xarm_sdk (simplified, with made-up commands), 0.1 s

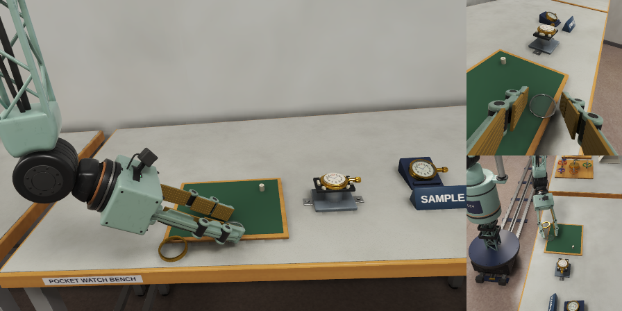R 430 618 37, 76 28 -59, 34 -94 0, 61. Camera 515 73 489, -9 87 -48, 99 5 -9
arm.set_servo_cartesian([430.3, 618.4, 36.6, -179.9, -53.9, 19.8])
arm.set_gripper_position(296)

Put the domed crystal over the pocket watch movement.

arm.set_servo_cartesian([431.1, 618.0, 36.4, -179.7, -53.8, 19.8])
arm.set_gripper_position(233)
